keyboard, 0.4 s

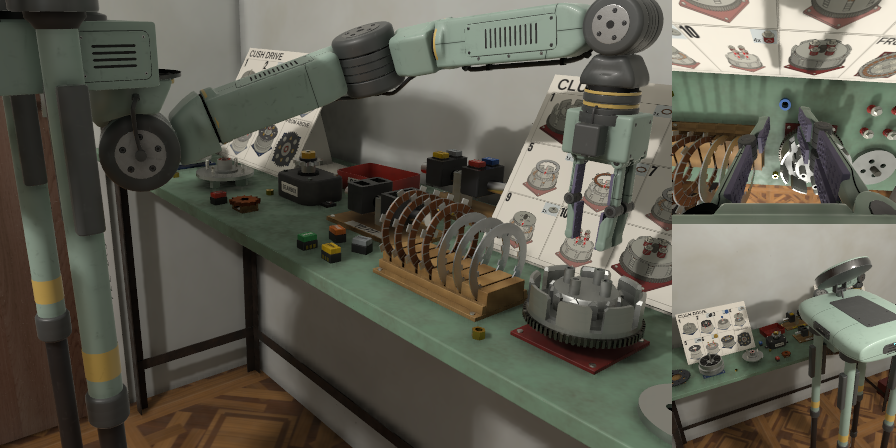R 325 254 766, -1 100 1, 63 1 -78, 36. Base. Camera 356, 0 31 95, 100 -1 0

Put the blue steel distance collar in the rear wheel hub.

> d1 f31 s2
